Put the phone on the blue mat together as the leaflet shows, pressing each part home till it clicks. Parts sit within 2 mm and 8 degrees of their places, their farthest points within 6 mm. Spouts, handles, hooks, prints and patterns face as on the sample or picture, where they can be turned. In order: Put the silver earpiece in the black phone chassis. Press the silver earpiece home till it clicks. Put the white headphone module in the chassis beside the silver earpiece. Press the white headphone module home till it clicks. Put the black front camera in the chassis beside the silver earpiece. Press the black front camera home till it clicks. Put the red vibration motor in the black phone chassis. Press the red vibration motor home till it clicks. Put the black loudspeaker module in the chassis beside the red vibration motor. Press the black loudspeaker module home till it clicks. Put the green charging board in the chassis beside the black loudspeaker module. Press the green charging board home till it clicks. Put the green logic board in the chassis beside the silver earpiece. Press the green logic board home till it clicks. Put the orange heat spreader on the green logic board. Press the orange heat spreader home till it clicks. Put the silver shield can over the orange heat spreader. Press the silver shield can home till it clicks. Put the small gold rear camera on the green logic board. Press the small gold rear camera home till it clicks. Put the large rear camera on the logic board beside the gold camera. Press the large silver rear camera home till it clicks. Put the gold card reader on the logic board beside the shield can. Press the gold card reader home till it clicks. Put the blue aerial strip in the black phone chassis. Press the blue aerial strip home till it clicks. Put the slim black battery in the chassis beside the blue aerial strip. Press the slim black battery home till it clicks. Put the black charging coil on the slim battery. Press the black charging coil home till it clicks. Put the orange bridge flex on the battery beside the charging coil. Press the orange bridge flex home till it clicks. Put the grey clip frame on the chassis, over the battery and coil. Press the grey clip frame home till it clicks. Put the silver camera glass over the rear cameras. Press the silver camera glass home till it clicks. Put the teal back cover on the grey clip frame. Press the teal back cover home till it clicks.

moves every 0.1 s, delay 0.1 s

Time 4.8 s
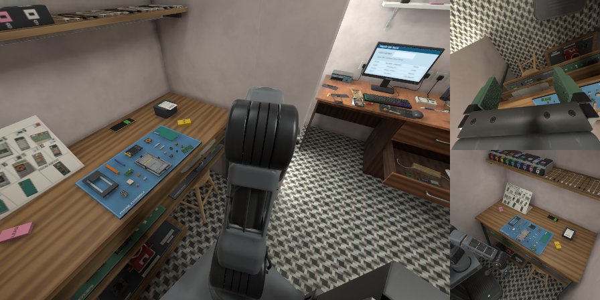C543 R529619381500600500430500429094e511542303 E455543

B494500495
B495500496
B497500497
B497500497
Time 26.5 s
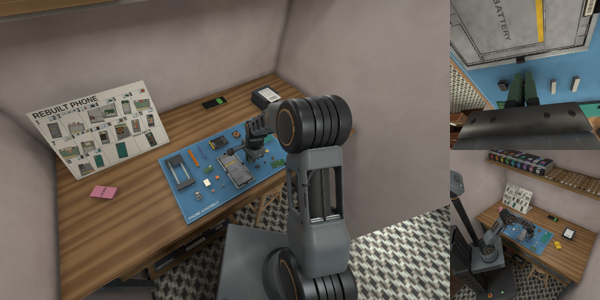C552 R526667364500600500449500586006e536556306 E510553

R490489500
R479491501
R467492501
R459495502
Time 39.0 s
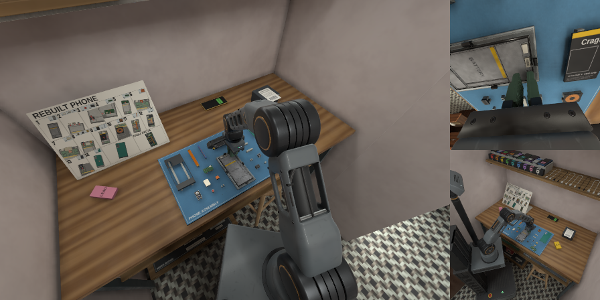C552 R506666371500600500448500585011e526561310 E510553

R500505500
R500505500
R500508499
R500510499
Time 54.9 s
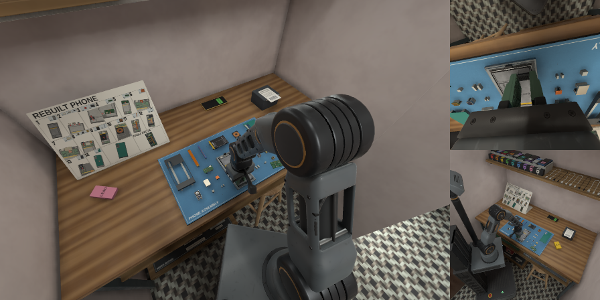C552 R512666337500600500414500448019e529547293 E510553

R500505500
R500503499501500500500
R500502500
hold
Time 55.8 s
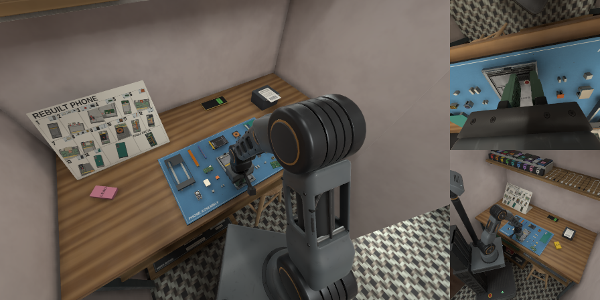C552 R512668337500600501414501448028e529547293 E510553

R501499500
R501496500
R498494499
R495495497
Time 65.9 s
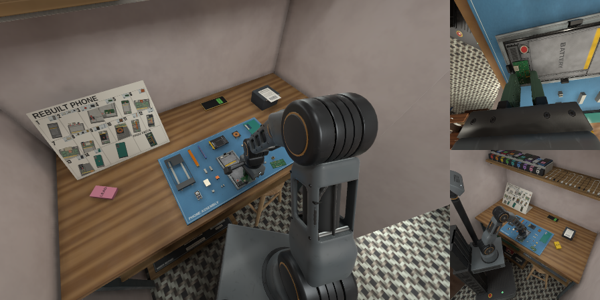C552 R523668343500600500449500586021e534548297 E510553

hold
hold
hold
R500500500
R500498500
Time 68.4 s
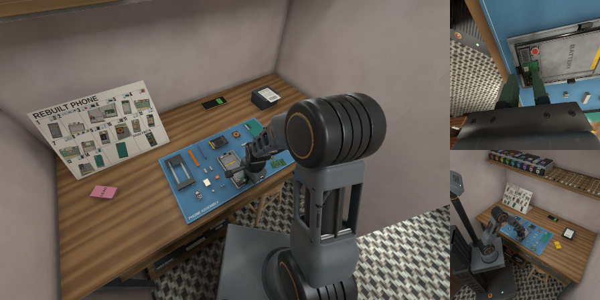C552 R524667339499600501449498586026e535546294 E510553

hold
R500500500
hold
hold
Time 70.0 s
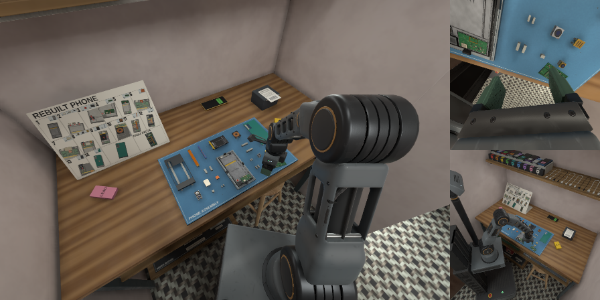C552 R546659352499600500558501581080e545547296 E510553

R528506516500541499500
R527508516500540500500
R519510512500531500500
R512510507500519499500
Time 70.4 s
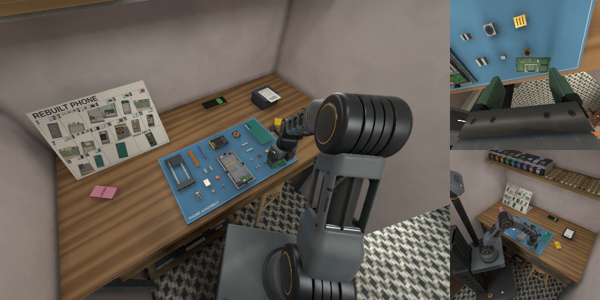C552 R557663359499600500593501538080e550551301 E510553

R505506503500508499500
hold
R500500500501500500500
hold
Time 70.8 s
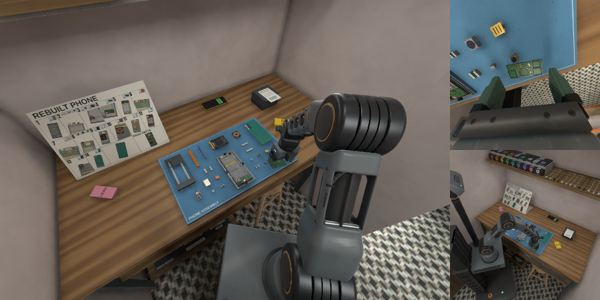C552 R558664360500600500595500531080e551552303 E510553

hold
R500506500500501500500
R500512500
R501514500
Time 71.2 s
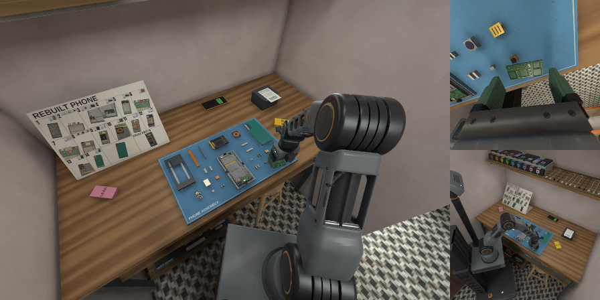C552 R558667360500600500595500530080e551553304 E510553

R501512500500501500500
R500509500
R500506500
hold
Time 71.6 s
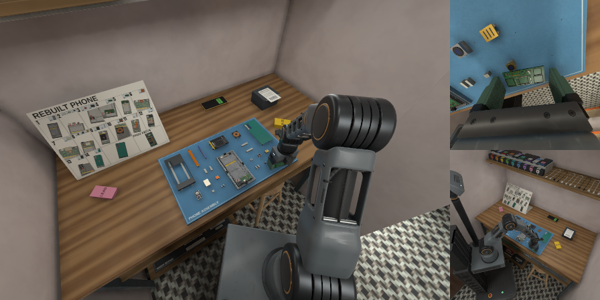C552 R558671360500600500596500529080e551555306 E510553

hold
hold
R500500500500500500484
hold
R500501500
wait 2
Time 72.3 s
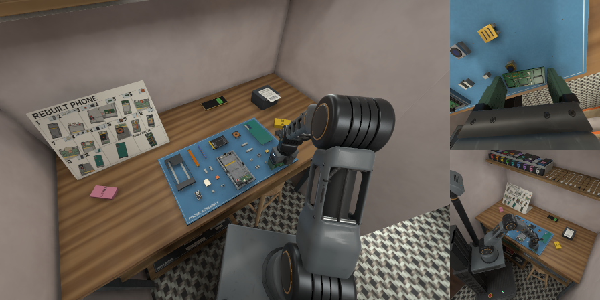C552 R559671360500600500596500529068e551556307 E510553

hold
R499495500
R499486500500500501496
R498483500500496500500
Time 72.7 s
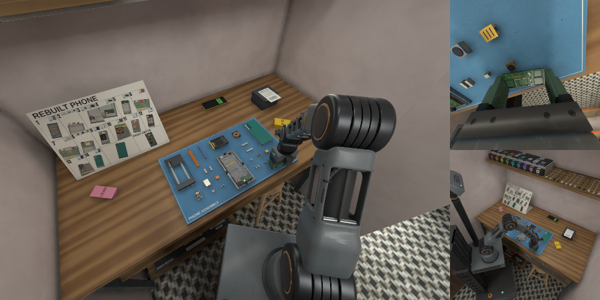C552 R558668360499600500596501529067e551554305 E510553

R495488500500490500500
R488493502500479500500
R481495503499468500500
R477495503500461500500
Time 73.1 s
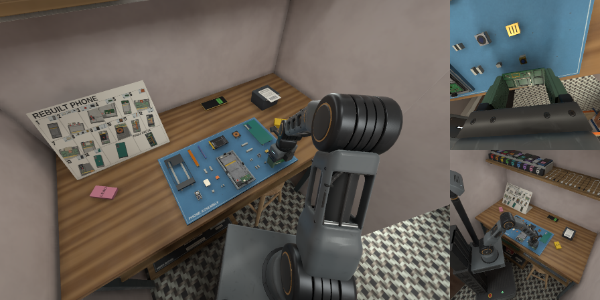C552 R553664360500600500583501556067e549552303 E510553

R475495503500459500500
R475496503500458500500
R475497503500457501500
R476497503500458501500
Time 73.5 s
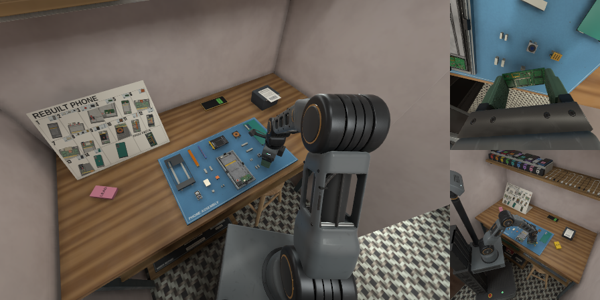C552 R543663361500600500534500594067e544552303 E510553

R475497502500458500500
R475498502500457500500
R475499503500458500500
R476499503500458501500
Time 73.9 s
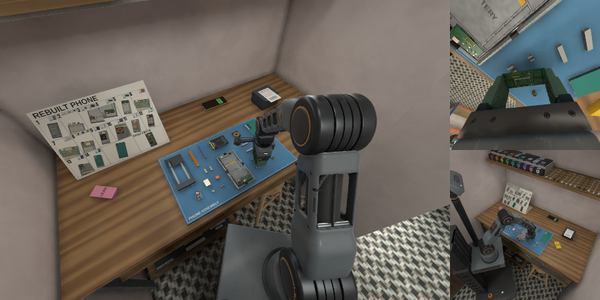C552 R530662363500600500464500593067e539552303 E510553

R476500503500458501500
R475501503500458500500
R475501503500457500500
R475501503500458500500
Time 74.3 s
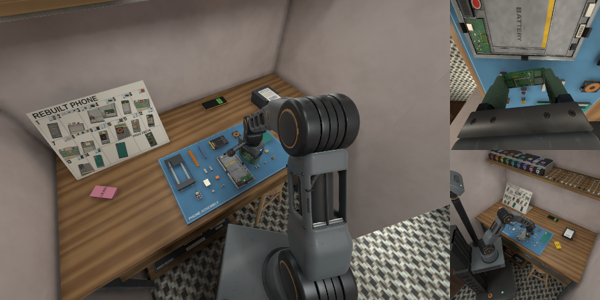C552 R521662364500600500420500560067e534554304 E510553

R476502503500459500500
R476502503500459501500
R476503502500457501500
R476503502500457500500
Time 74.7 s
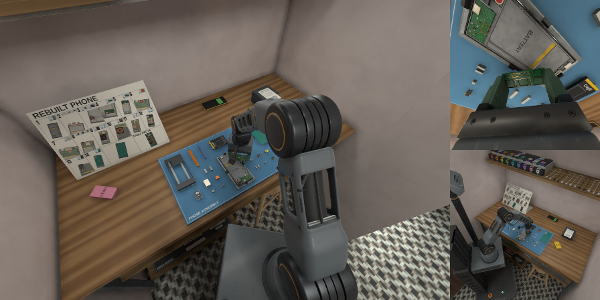C552 R509663365500600500400500494067e529556305 E510553

R475504503500458500500
R478504503500464500500
R486504502500476501500
R493503500500487501500
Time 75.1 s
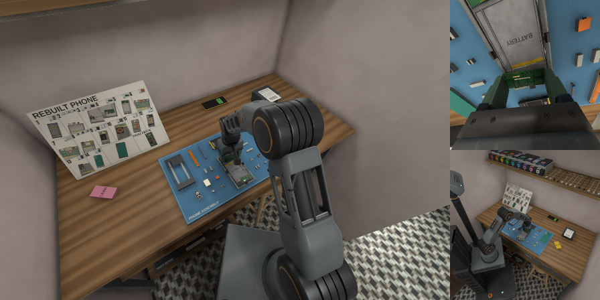C552 R501665366500600500413499451067e524559307 E510553

R497501500500495500500
hold
hold
hold
R501503500501500500500
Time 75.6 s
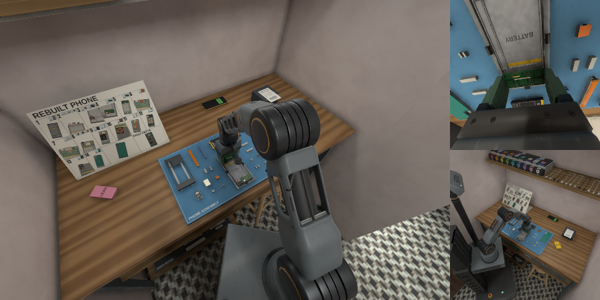C552 R501665366500600500414500449067e524559307 E510553

R501506500
R500507500
R500505500
R500503500
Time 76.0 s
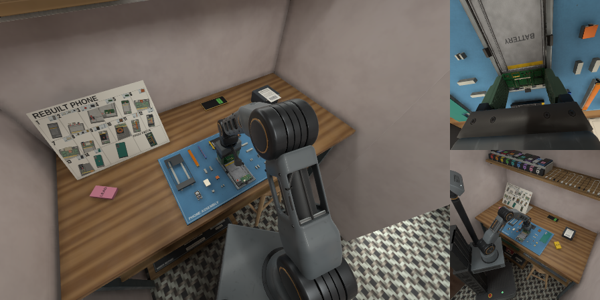C552 R501667366500600501414500448067e524560308 E510553

R500502500
R500502500
hold
hold
R500500500
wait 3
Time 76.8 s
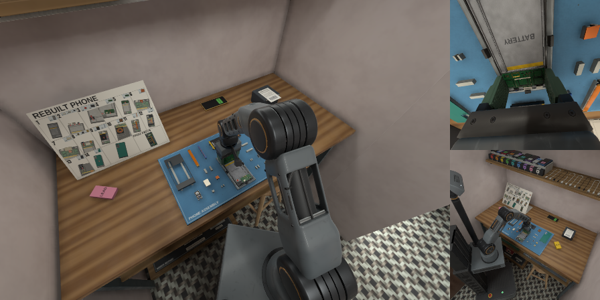C552 R501668366500600500414500448067e523560308 E510553

R500500500500500500510
R500500500500500500505
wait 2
R500499500
R500496500
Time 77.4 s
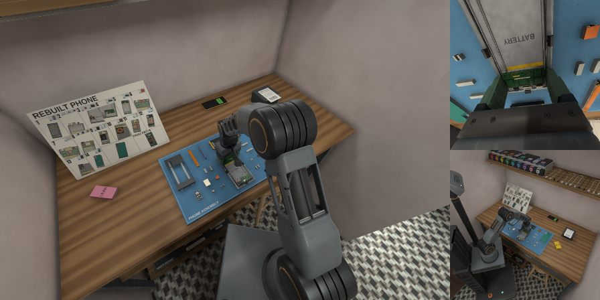C552 R501667366500600500414500448072e524560308 E510553

R501495499
R502497497
R502499496
hold
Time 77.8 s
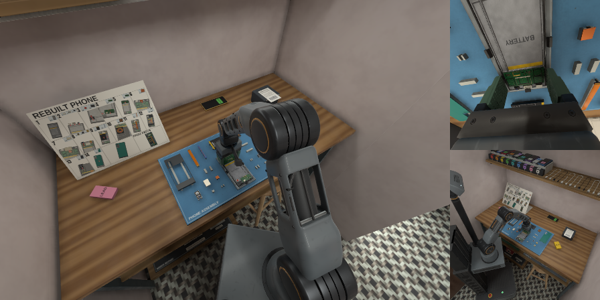C552 R502666365500600500414500448072e524559307 E510553

hold
hold
R501500500500500500474
hold
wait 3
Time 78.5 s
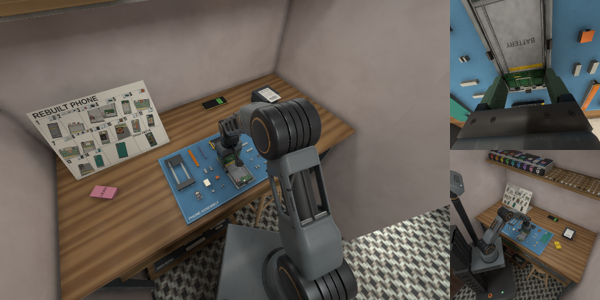C552 R502666365500600500414500448057e524559307 E510553

hold
hold
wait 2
R500501500
R500503500
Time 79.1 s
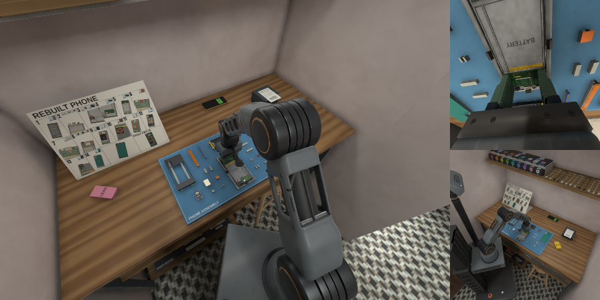C552 R502666365500600500414500448046e524559307 E510553

R500504500
R500505500
R500506500
R500508500
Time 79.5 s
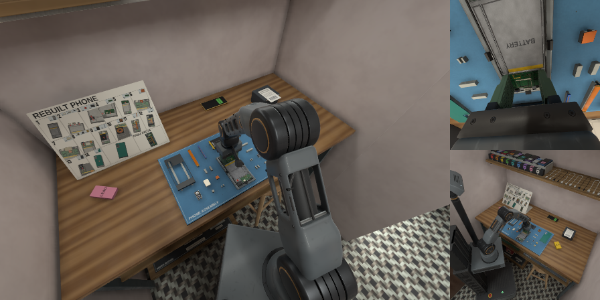C552 R502667365500600501414500448046e524559308 E510553

R500510500
R500512499
R500514499
R501516499
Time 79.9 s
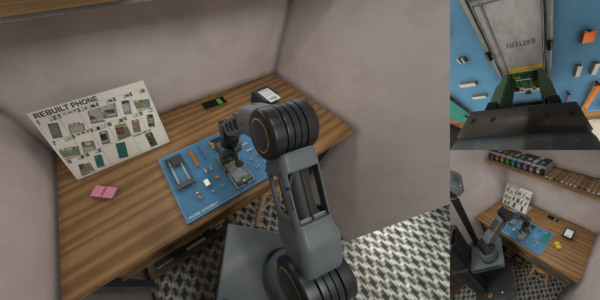C552 R501667366499600501414500448046e524560308 E510553

R501518499
R500519499499500499500
hold
R500515499
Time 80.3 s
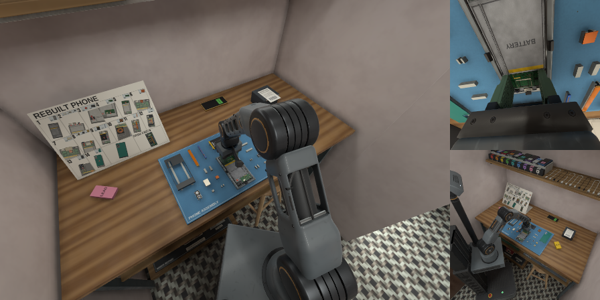C552 R501668366499600501414500448046e523560309 E510553

R500507500
R500501500
R500500500
hold
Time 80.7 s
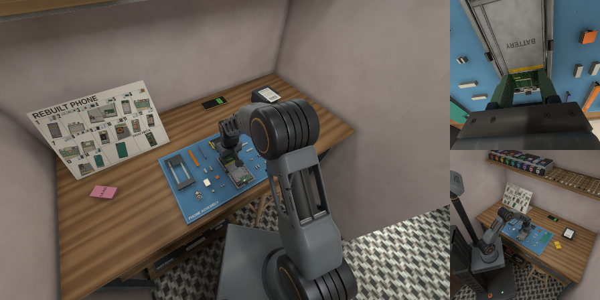C552 R502667365500600500414500448046e524559307 E510553

hold
R500495500500500500480
R499489499
R497487494
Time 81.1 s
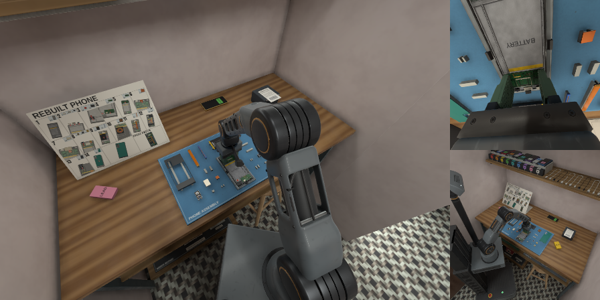C552 R502665365500600500414500448045e524558306 E510553

R493489485
R487492474
R483495464
R481498459
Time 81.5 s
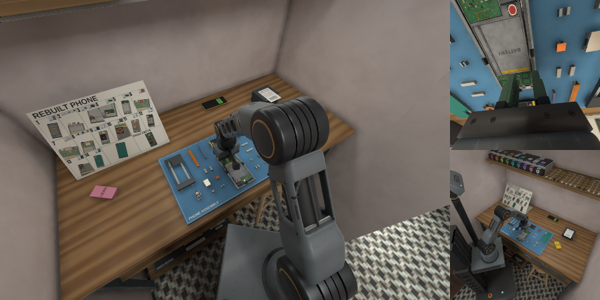C552 R497661354500600500414500448026e523553299 E510553

R482502460
R486506470
R491507481
R496505492
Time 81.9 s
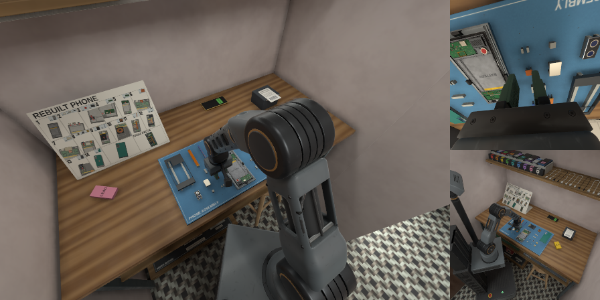C552 R490663341500600500414500448026e520550293 E510553

hold
hold
hold
R500505500
R500509500
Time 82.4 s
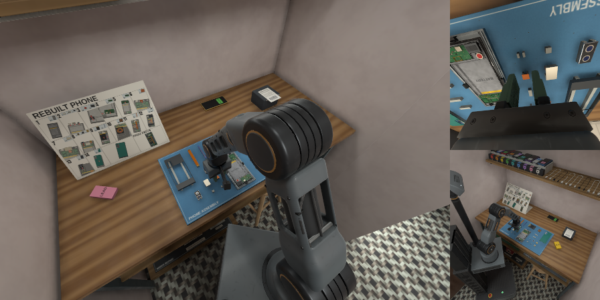C552 R490664341500600500414500448026e519550294 E510553

R500511500
R500509500
R500506500
R500504500
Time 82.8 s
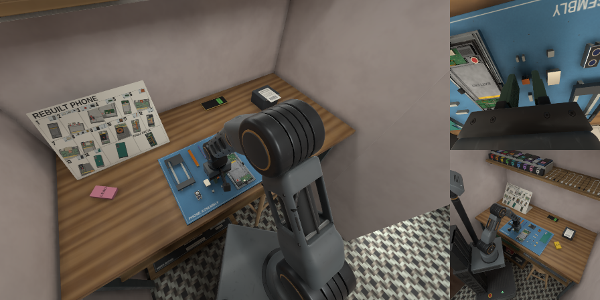C552 R490668340500600500414500448026e518552296 E510553

R500502500
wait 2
R500500500500500500484
hold
R501501500
hold
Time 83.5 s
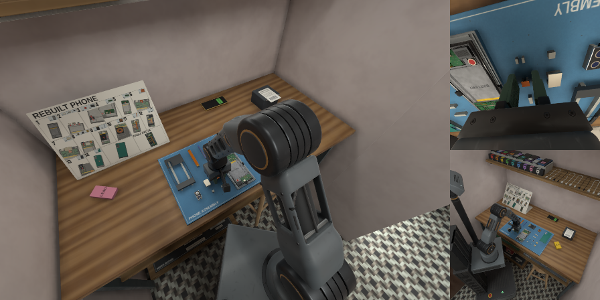C552 R490669341500600500414500448022e518552296 E510553

R500500500
hold
hold
hold
R500497500500500500496
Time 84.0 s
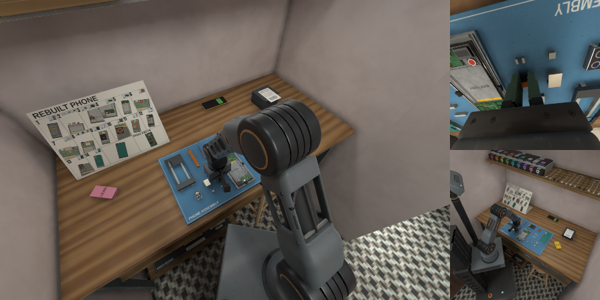C552 R490669341500600500414500448013e518552296 E510553

R500492500
R502489503
R506488510
R511490521
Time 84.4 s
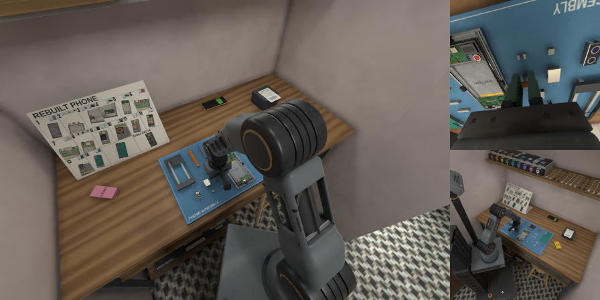C552 R491665342500600500415500448013e520551295 E510553

R516493532
R520496540
R522500542
R518503535
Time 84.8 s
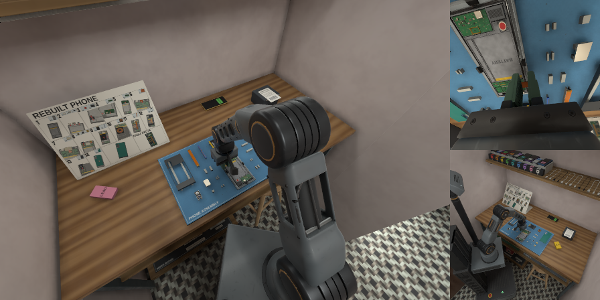C552 R499663358500600500415500448013e524555302 E510553

R512505524
R506505513
R503503505
hold
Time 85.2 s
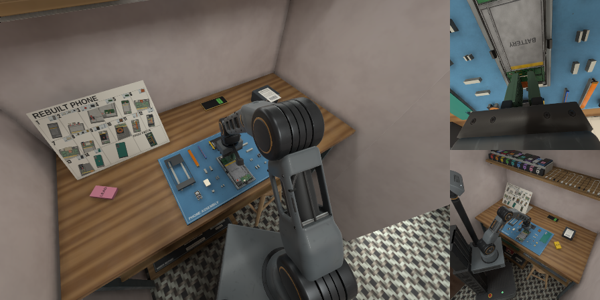C552 R503665365500600500414500448013e525558306 E510553

hold
hold
R499503500
R499505499
R500506499
